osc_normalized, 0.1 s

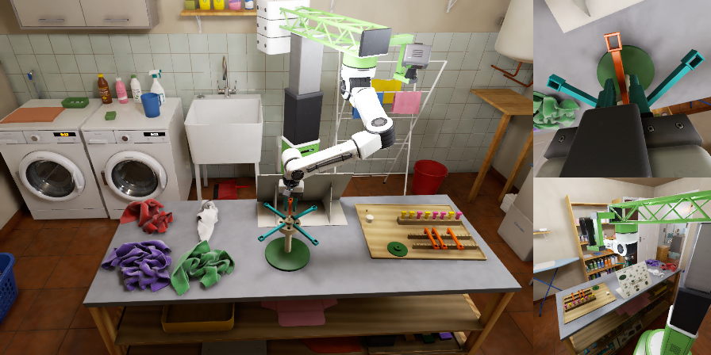R 542 -434 192, 0 0 -100, 52 86 0, 24. Base. Camera 1477 -1005 1074, -74 37 -56, 44 90 0

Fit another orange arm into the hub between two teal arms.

[-0.003, 0.004, 0.035, 0.000, 0.000, 0.000, 0.49, 0.000, 0.000, 0.000]
